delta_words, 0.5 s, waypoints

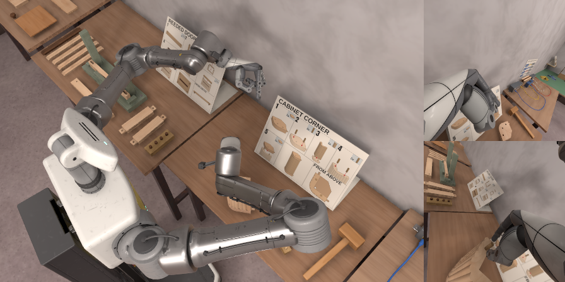R -66 1257 694, 1 100 5, 6 -5 100, 11, tips 15 32 134, 16 70 136, 7 47 79, -11 44 71. L 43 1053 812, 25 64 -73, -95 0 -32, 0, tips 22 -47 87, 19 -51 134, 7 -47 80, -11 -43 72. Camera 1572, -9 85 52, 99 10 0

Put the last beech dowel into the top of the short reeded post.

R right 80 up 2 away 4 cw 9 open 1t500500500i499501499m500500500r500500500 L right 0t500500501i500499501m500500500r500500500
